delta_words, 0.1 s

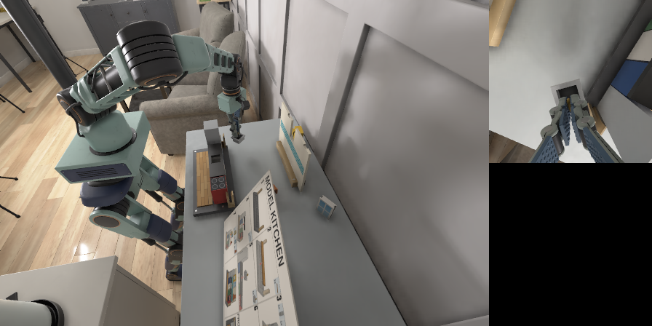R -68 583 720, -1 100 1, -61 0 -79, 4. Base. Camera 698, -4 73 68, 100 5 0

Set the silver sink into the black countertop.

R right 4 up 13 near 7 cw 10 close 4 B500500500
